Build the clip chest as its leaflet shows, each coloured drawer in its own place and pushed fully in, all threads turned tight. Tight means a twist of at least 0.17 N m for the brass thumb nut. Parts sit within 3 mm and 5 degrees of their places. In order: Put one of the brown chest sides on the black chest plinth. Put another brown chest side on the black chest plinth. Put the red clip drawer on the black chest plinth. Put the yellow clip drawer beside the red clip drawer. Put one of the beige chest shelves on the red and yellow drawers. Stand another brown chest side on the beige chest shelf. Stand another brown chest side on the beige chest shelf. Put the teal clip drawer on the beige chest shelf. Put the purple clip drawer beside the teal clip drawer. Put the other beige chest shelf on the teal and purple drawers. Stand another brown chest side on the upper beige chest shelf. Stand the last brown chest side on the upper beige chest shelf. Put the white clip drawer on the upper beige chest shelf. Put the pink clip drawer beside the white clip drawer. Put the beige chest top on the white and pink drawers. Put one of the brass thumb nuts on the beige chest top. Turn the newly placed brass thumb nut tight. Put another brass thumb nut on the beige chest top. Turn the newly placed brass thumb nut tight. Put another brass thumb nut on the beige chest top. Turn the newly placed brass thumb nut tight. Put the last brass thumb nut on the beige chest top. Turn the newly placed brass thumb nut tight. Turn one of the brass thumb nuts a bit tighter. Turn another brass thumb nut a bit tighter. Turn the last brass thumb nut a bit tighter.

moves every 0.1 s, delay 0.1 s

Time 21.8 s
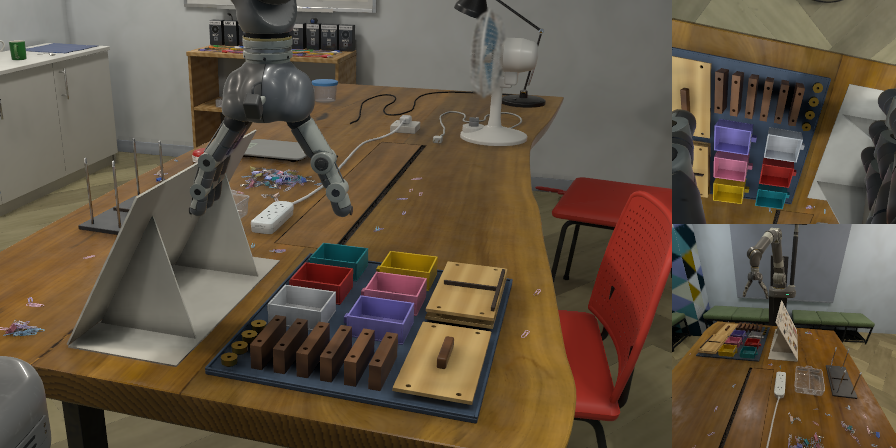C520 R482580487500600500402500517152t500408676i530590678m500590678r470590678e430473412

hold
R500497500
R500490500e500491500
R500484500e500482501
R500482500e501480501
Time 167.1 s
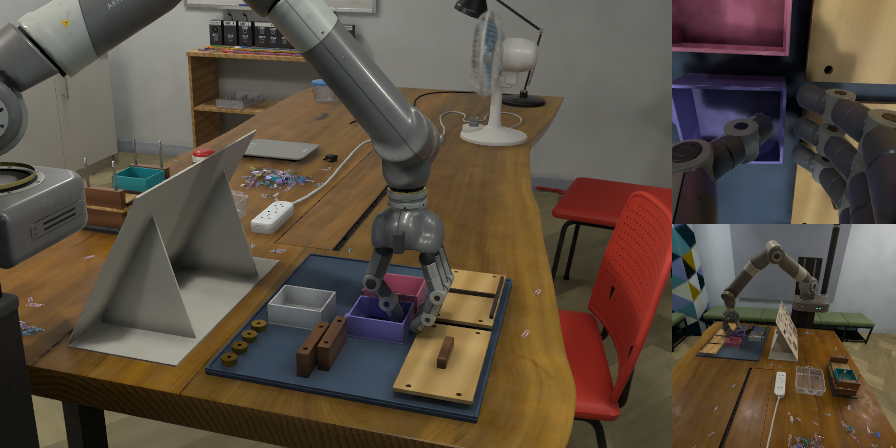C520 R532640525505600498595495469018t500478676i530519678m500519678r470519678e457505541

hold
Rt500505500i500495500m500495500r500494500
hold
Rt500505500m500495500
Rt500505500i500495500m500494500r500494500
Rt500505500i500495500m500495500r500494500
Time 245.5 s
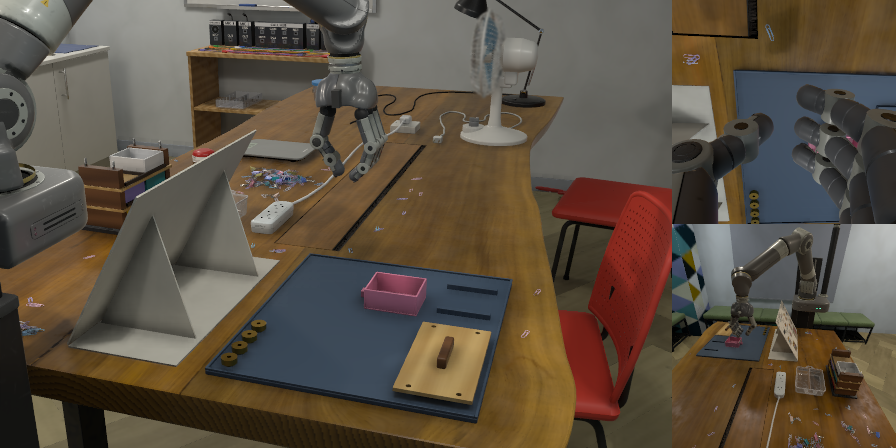C520 R513604594505600498595495469018t500478676i530519678m500520678r470520678e429491562

R527520461
R527520460
R526520459
R525519458
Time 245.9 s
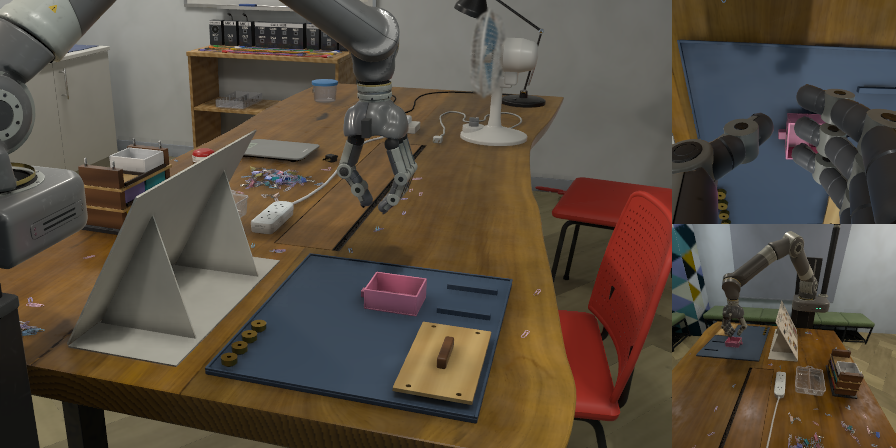C520 R525613576505600498595495469018t500478676i530519678m500520678r470520678e440496557

R524520458
R523520458
R521520460
R518519465
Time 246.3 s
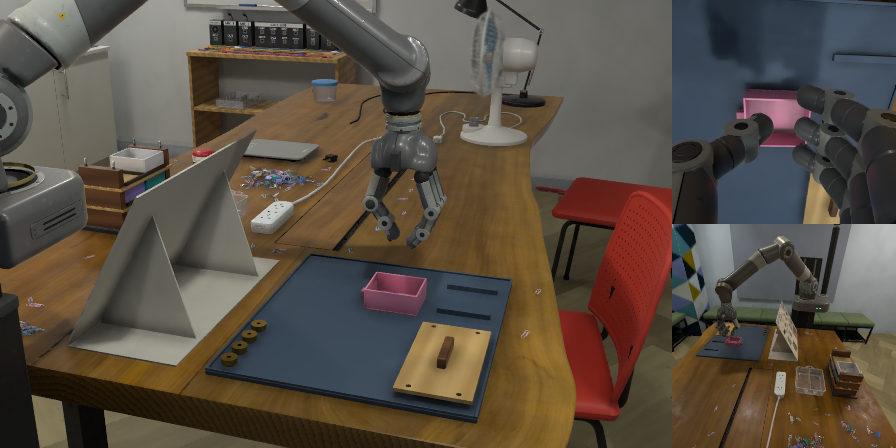C520 R534621560505600498595495469018t500478676i530519678m500520678r470520678e448500552

R511517477
R505513489
R501506497
hold
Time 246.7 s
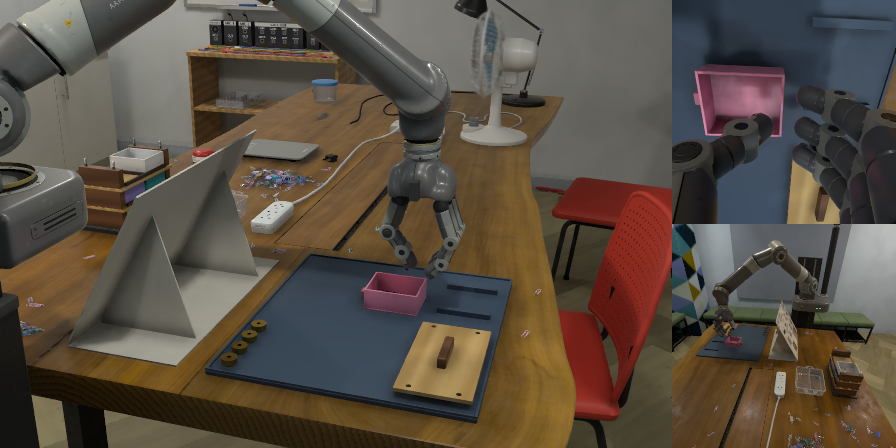C520 R540629549505600498595495469018t500478676i530519678m500520678r470520678e454505547

R500500500
hold
hold
hold
R499500500
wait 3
R500506501
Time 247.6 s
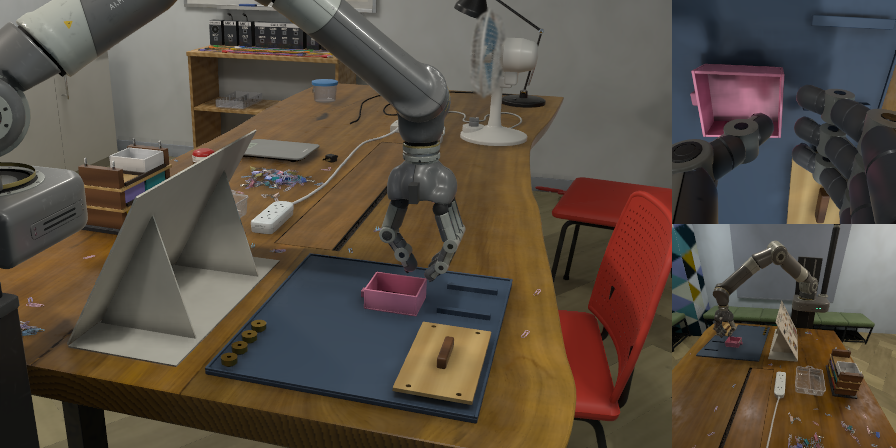C520 R540629549505600498595494468018t500478676i530519678m500520678r470520678e454505547

R500514501
R500520500
R500521499
R500518499
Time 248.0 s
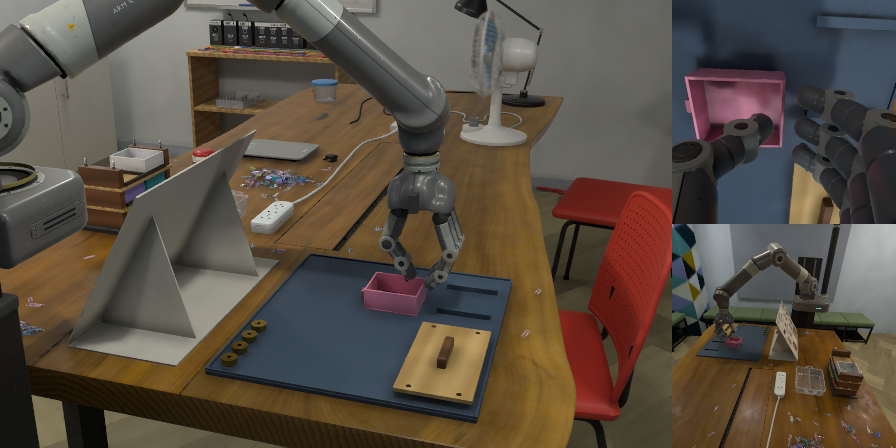C520 R540636549505600498595495468018t500478676i530519678m500520678r470520678e457509548

R500513500
hold
R499501500
hold
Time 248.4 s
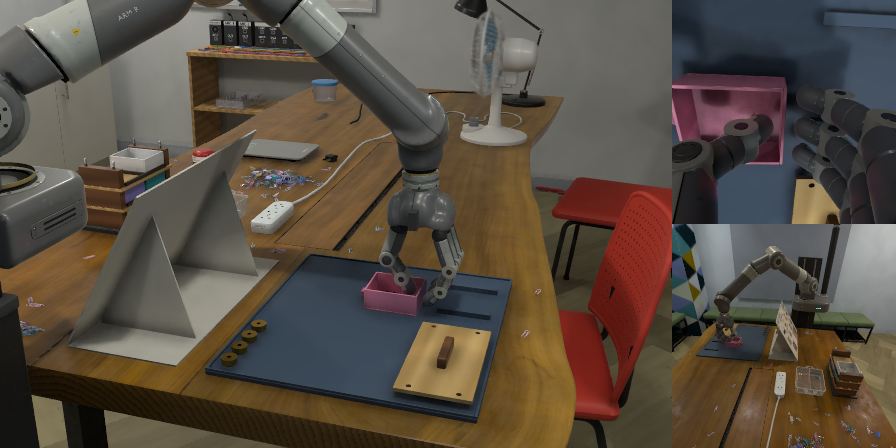C520 R540640549505600498595495468018t500478676i530519678m500520678r470520678e458511548

hold
Rt500504500i500495500m500496500r500497500
Rt500505500m500495500r500496500
R500500500t500505500i500494500m500495500
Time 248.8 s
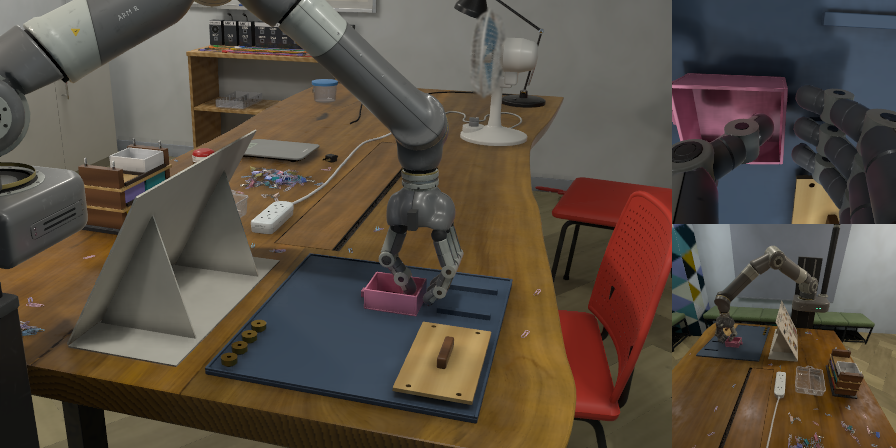C520 R540640549505600498595494468013t500480676i530516678m500517678r470518678e458511548

Rt500505500i500494500m500495500r500496500
Rt500505500i500494500m500495500r500496500
Rt500505500i500494500m500495500r500496500
Rt500505500i500495500m500495500r500496500
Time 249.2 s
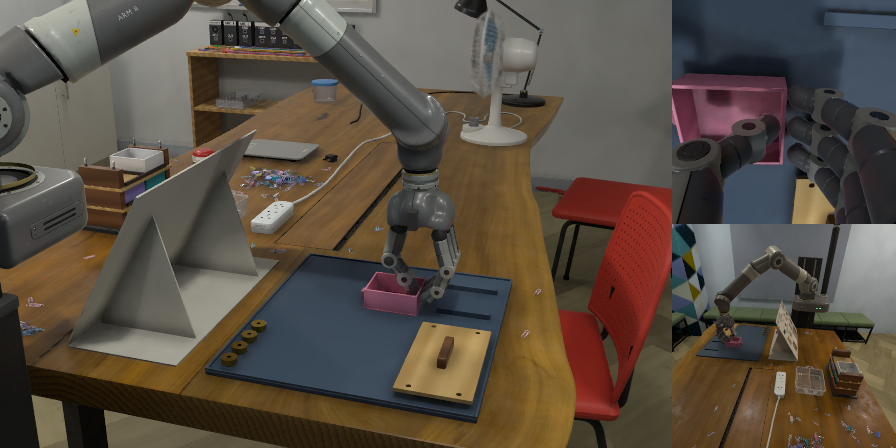C520 R540640549505600498595494468003t500486676i530510679m500512678r470513678e458511548

Rt500501500i500499499m500495500r500496500
Rm500499500r500496500
Rt500500499r500496500
Rt500506498i500496499m500497499r500499500
Rt500513495i500492498m500493497r500496498
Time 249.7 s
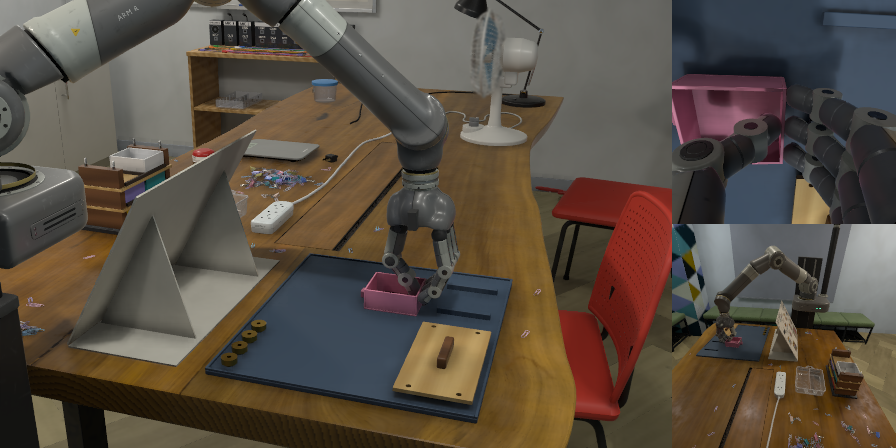C520 R540640549505600498595494468001t500486676i530510678m500510679r470510678e458511548

Rt500520491i500489496m500489495r500493496
Rt500520490i500489495m500489495r500492495
R500499500t500519491r500491496
R500493500i500490496
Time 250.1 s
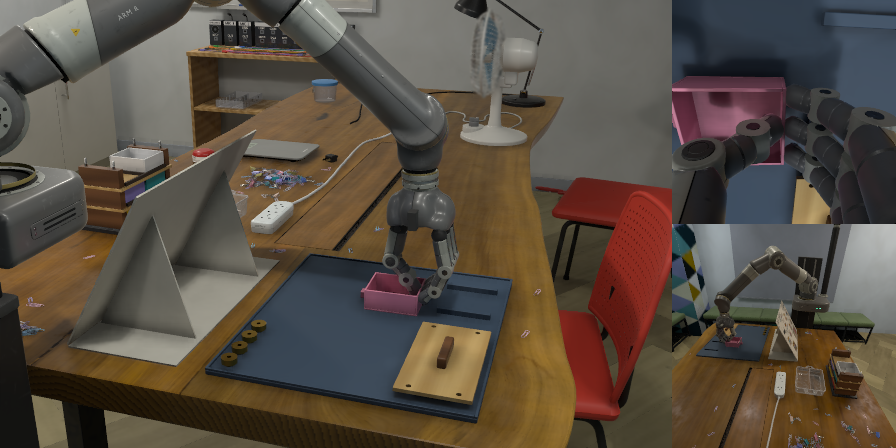C520 R540640549505600498595494468000t500488676i530508678m500509678r470510677e458511548

R499484501
R497470507
R495461516
R491460528500501501500
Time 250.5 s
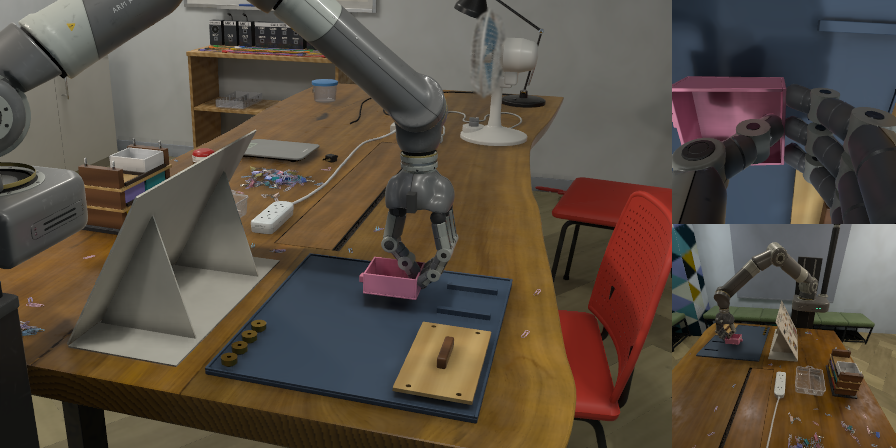C520 R539629552506600498595494469000t500488676i530508678m500509678r470510677e453504549

R487464537
R485467542
R484467542
R482467541
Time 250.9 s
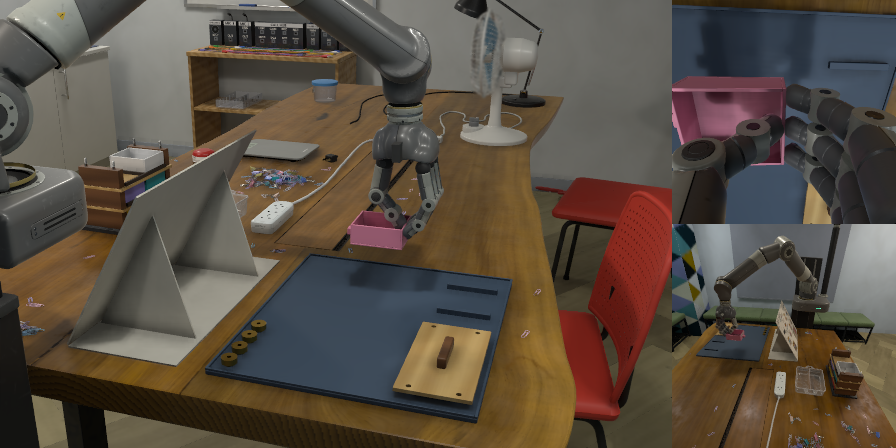C520 R532613570505600498594495468000t500488676i530508678m500509678r470510677e443497555

R481467541
R481468540
R480468539
R479467539
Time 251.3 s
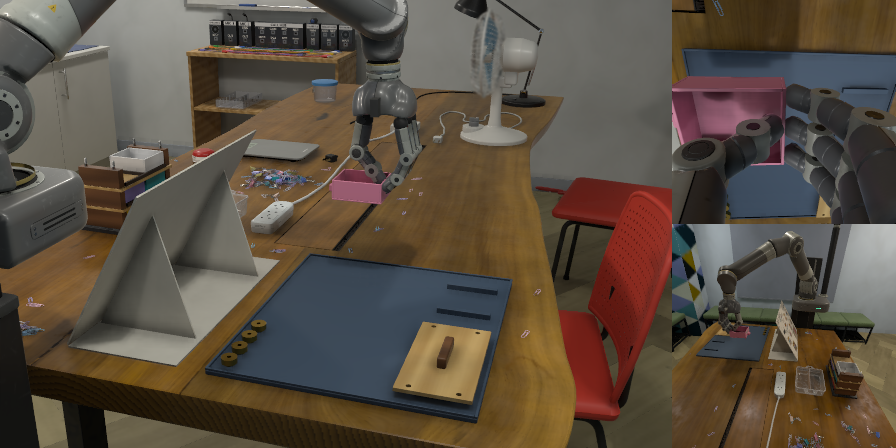C520 R525601585505600498594495468000t500488676i530508678m500509678r470510677e436493559

R477467538
R476468537
R475470537
R472474538
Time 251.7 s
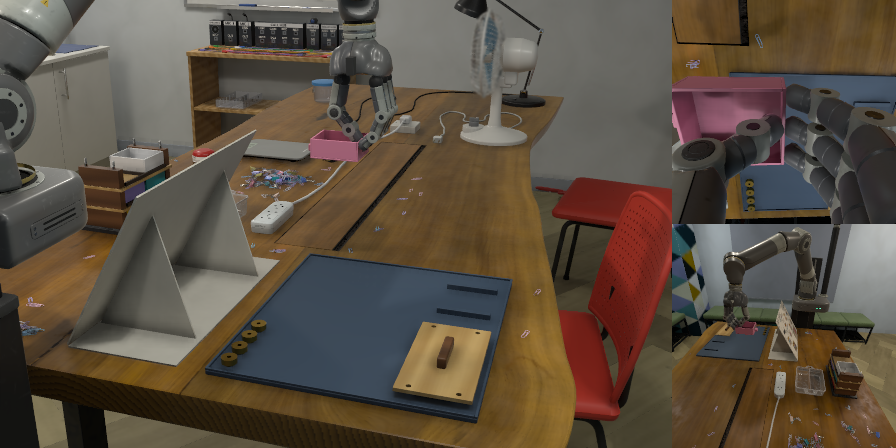C520 R513585604505600498594495467000t500488676i530508678m500509678r470510677e425488563

R469479540
R466489541
R463498540
R461505538
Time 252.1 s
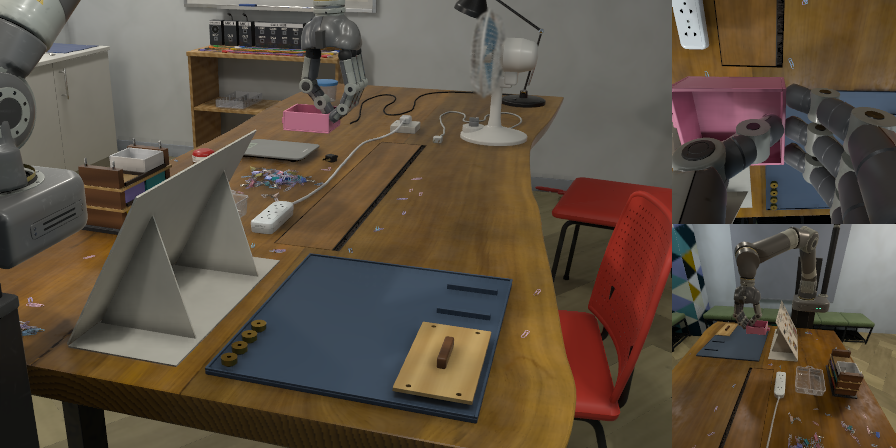C520 R498579622505600498594495468000t500488676i530508678m500509678r470510677e416487568

R460507537
R458508535
R457509533500501500500
R456509531
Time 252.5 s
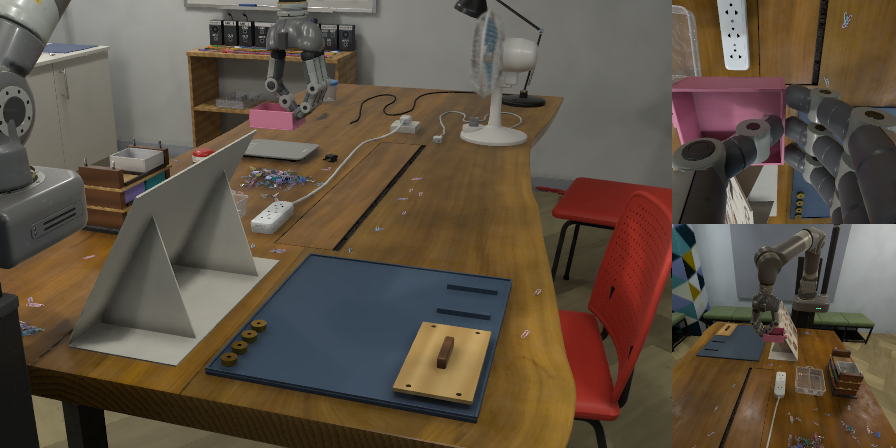C520 R482582636505600498594495467000t500488676i530508678m500509678r470510677e410488572

R455509529
R454508527
R452508525
R451509524e474502508
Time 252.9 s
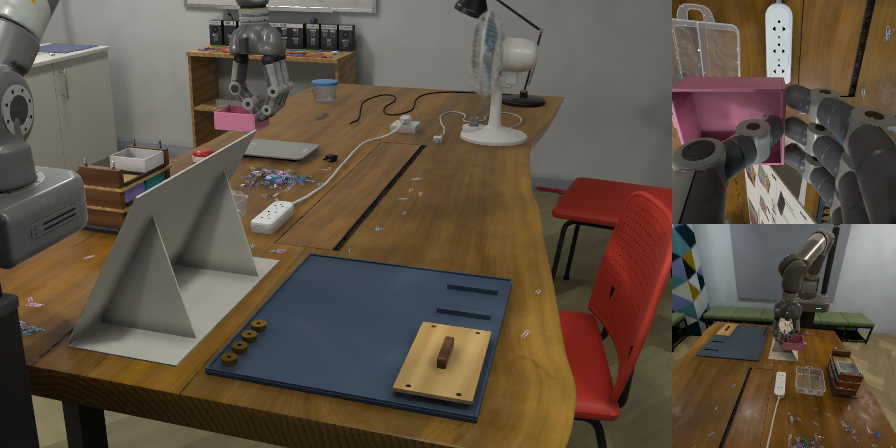C520 R462586649505600498594495467000t500488676i530508678m500509678r470510677e400489576

R450509522
R450509520
R450509518
R449509517
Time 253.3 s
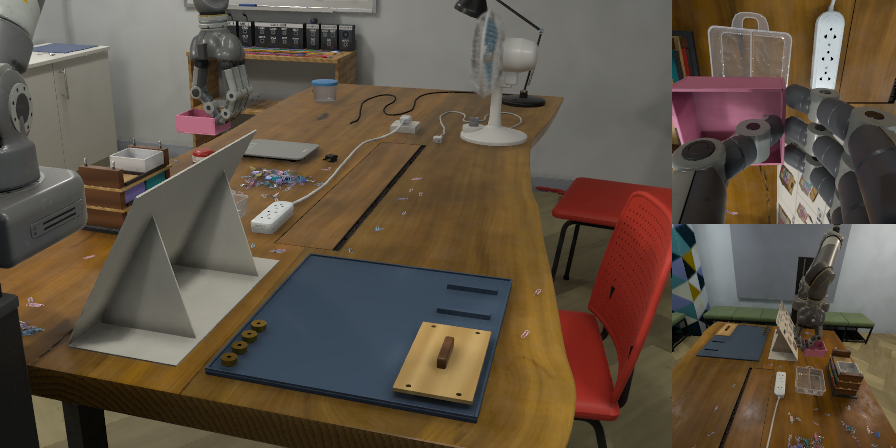C520 R440590658505600498594495467000t500488676i530508678m500509678r470510677e389490579

R447509515
R447509513
R448509512
R450509510
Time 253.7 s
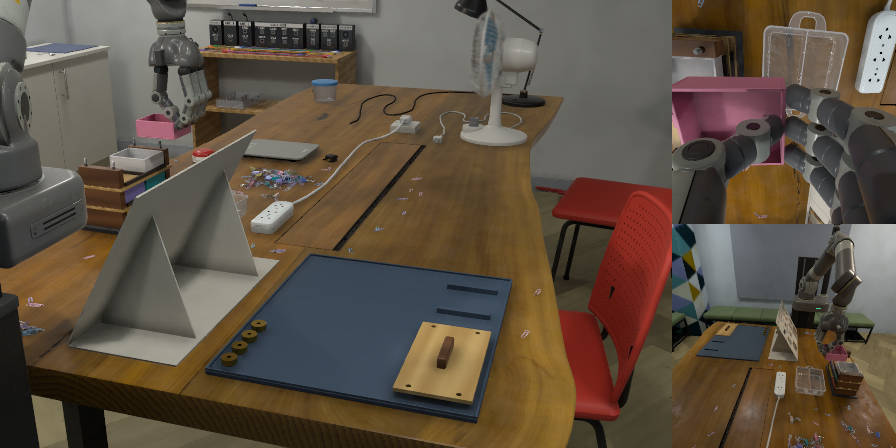C520 R413595665505600498594495467000t500488676i530508678m500509678r470510677e376491581

R454508508
R467506505
R480503504
R491501502
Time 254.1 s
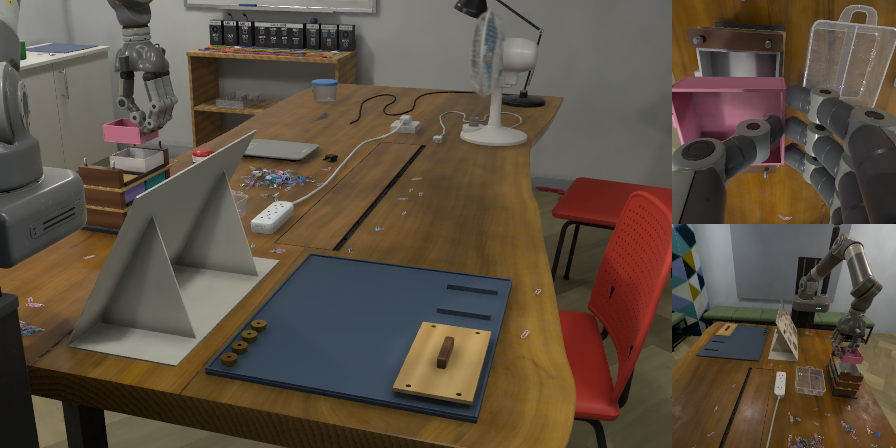C520 R399598668505600498594494467000t500488676i530508678m500509678r470510677e370492581

hold
hold
hold
hold
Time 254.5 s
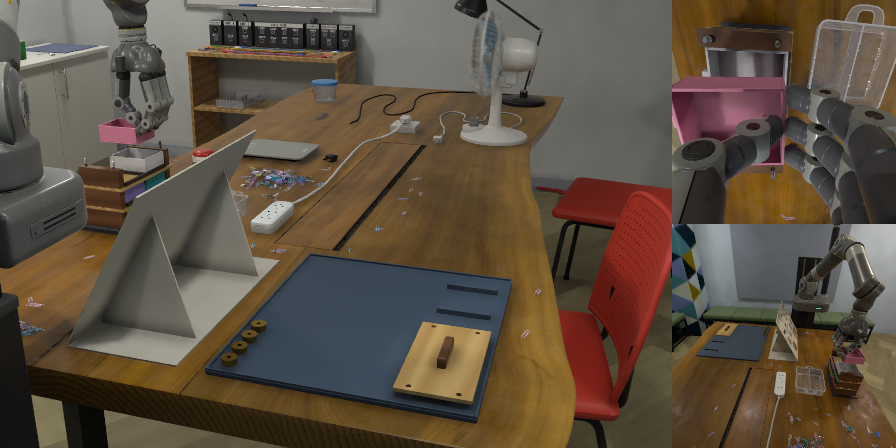C520 R398598668505600498594495467000t500488676i530508678m500509678r470510677e369493581

hold
R498501494500501500500
R495502486
R491502476500501499500
R489503470500502499500t500518491m500489495r500490495
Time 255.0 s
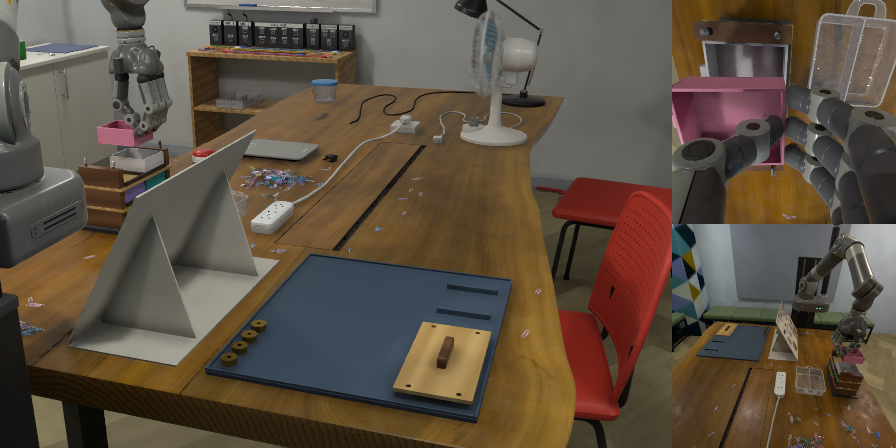C520 R396599664505600498594495466000t500488676i530508678m500509678r470510677e367489577

R490508473500502500500
R493512481
R497517490
R499519496
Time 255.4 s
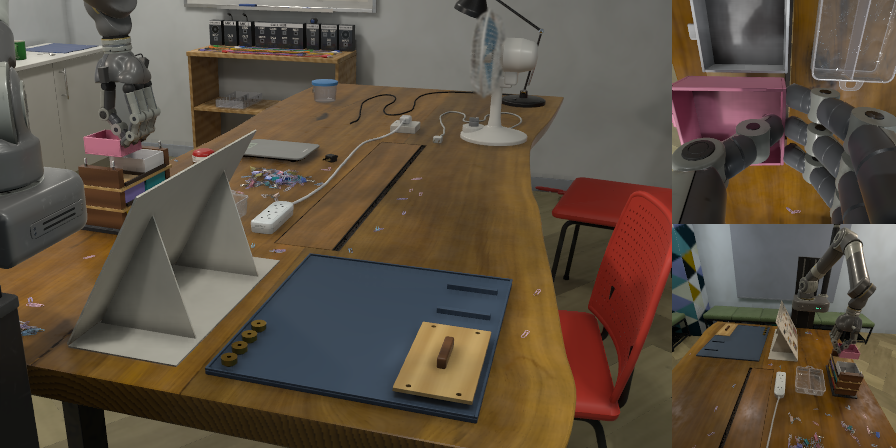C520 R392602654505600498593494464000t500488676i530508678m500509678r470509677e365485573

R500519498
R500519498500501499500
R499517498
R499514499500500500500
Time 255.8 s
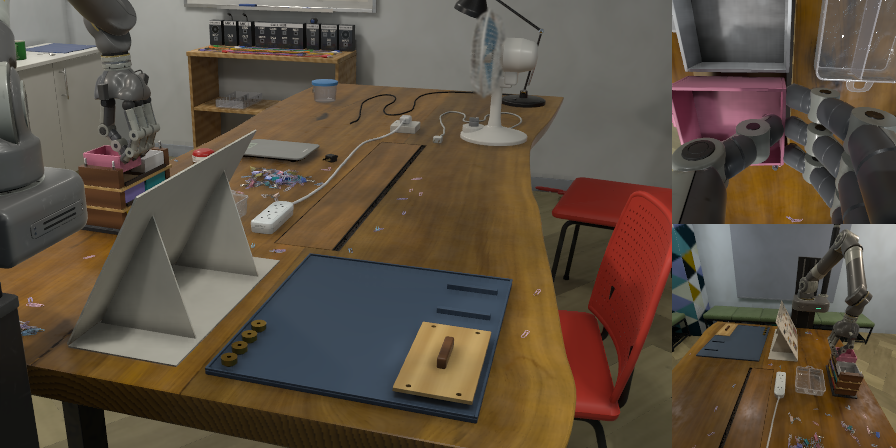C520 R392612653506600498593493463000t500488676i530508678m500509678r470509677e364488576

R501511500
R502508500
R502504499
R503501499
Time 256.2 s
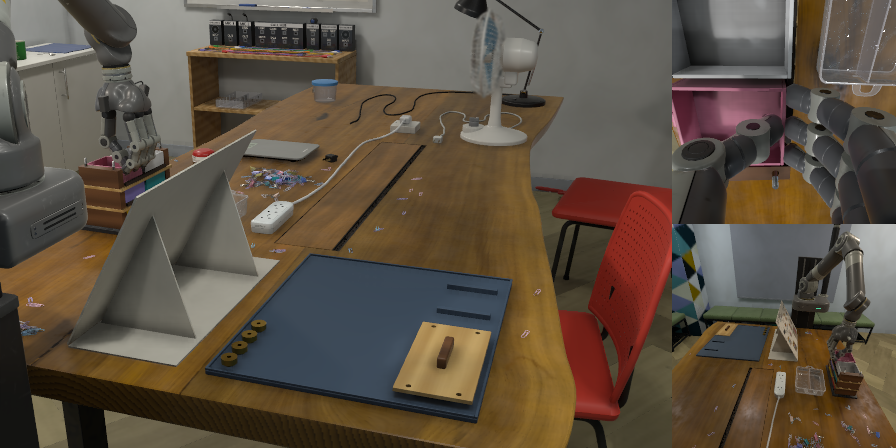C520 R392616653506600498593493463000t500488676i530508678m500509678r470509677e364490577

hold
hold
hold
Rt500509496i500495498m500494498r500495498
Rt500499500i500499500m500499500r500499500
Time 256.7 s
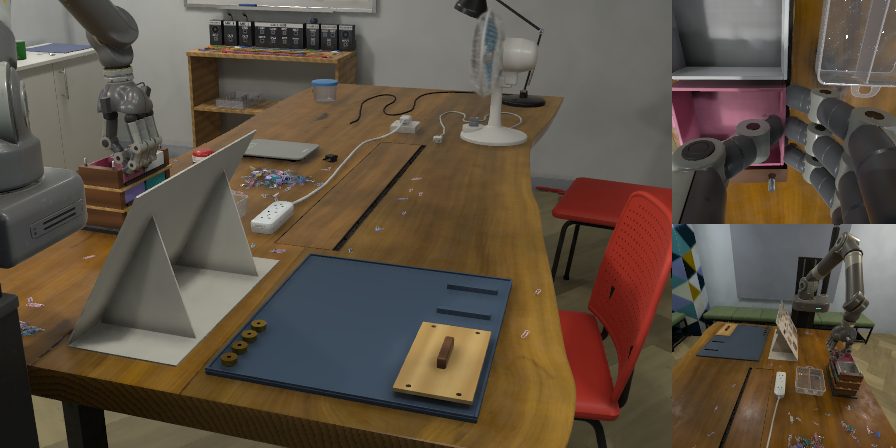C520 R393616653506600498593494463000t500488676i530508678m500509678r470510677e364490577

Rt500498500i500501500m500502500r500502500
Rt500498500i500503500m500503500r500503500
Rt500497500i500504500m500504500r500504500
Rt500493500i500511500m500509500r500508500
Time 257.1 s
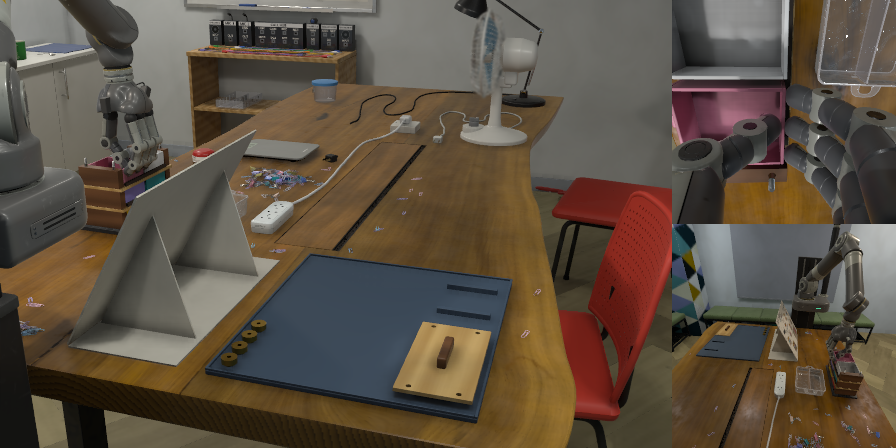C520 R393616653506600498593494463003t500485676i530511678m500512678r470512677e364490577

Rt500488500i500514500m500513500r500512501
hold
hold
hold
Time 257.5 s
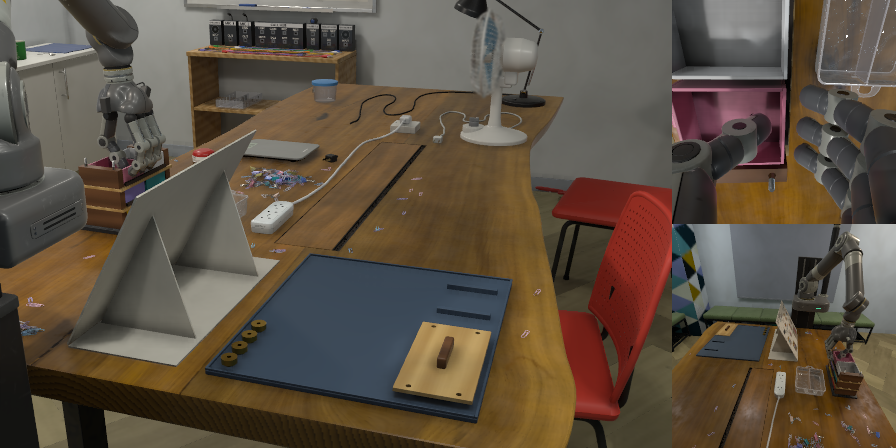C520 R393616653506600498593494463025t500475676i530524678m500523678r470523678e364490577

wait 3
R500499500
R500495500
R501488500
R502477498
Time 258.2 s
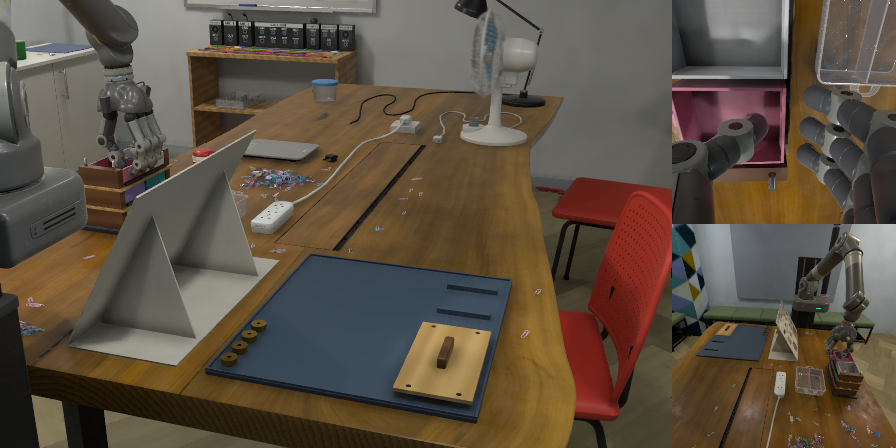C520 R393615653506600498593494463028t500473676i530525678m500524678r470524678e364489577

R504464496
R512460488
R524466476
R532474467
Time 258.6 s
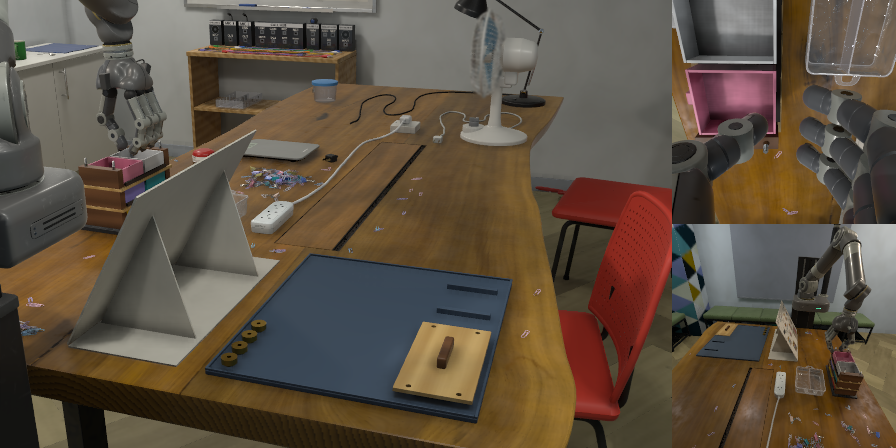C520 R397600649506600498593494463028t500473676i530525678m500524678r470524678e367480567

R536478464
R536479464500499501500
R536480464
R537480463
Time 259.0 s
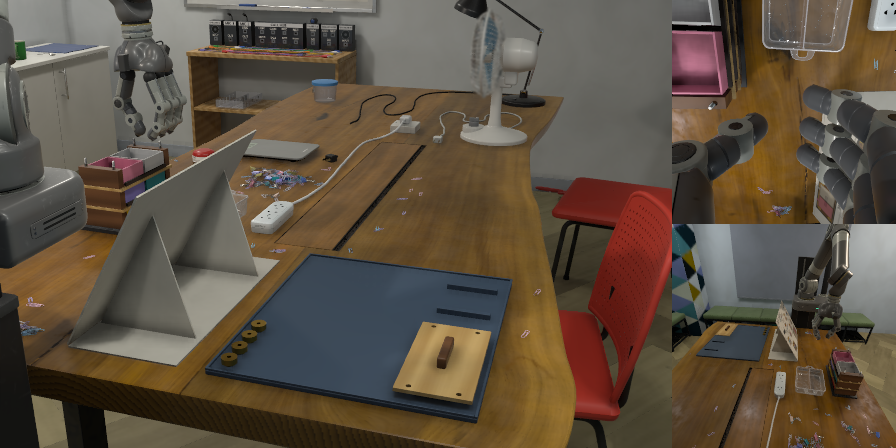C520 R410591635505600499593495464028t500473676i530525678m500524678r470524678e373472557

R536480463
R536480464
R537481464499499500500
R537481463
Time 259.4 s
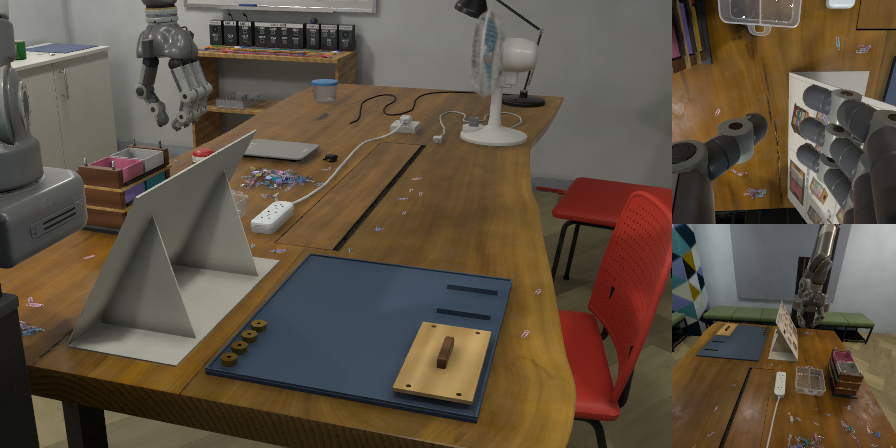C520 R428581617505600500593495464028t500473676i530525678m500524678r470524678e382464541

R537481463
R537483464
R537486463
R538491462
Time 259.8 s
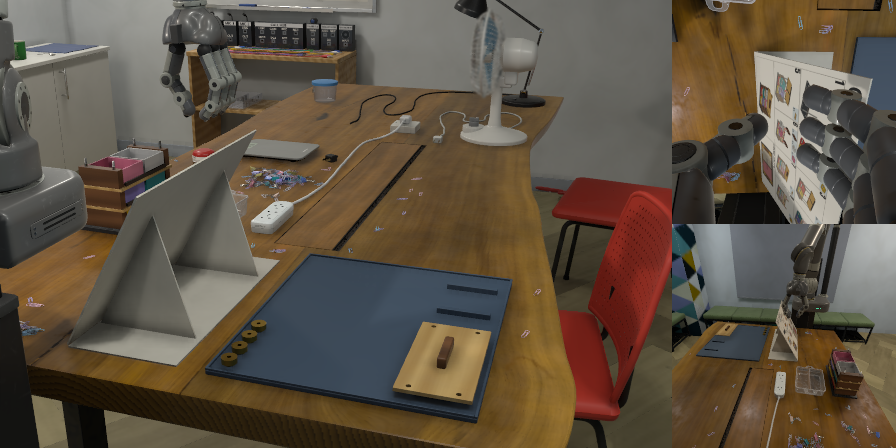C520 R445573600505600499594495465028t500473676i530525678m500524678r470524678e386461530

R539495461499499500500
R539499461
R539501461
R538505462
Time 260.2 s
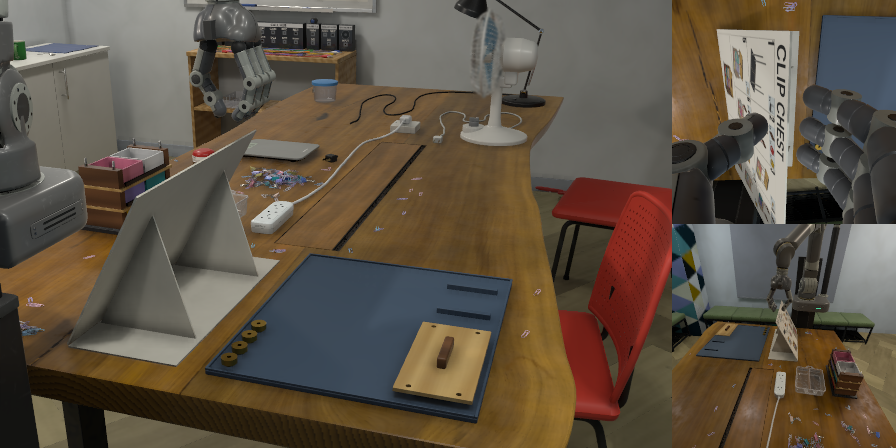C520 R462571583504600499594496466028t500473676i530525678m500524678r470524678e390461527

R537510463
R537515463
R536519464500499500500
R535522465
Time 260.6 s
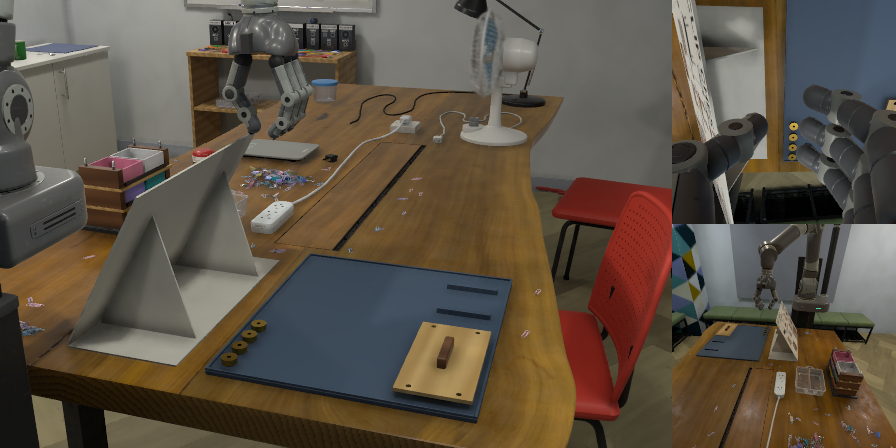C520 R478577566504600499594496466028t500473676i530525678m500524678r470524678e396463533

R535524465
R535525465
R534525466
R534526466e533517515
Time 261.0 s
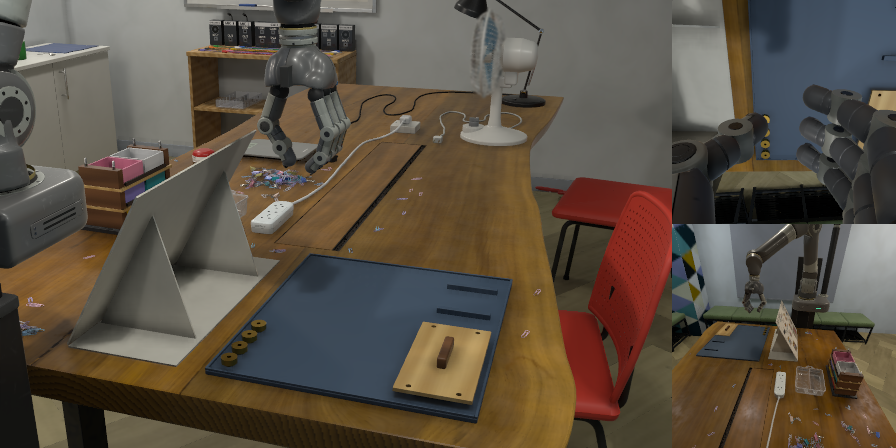C520 R492586552503600499594496467028t500473676i530525678m500524678r470524678e405467540

R534525466
R534525466500499499500
R534525466
R534526466
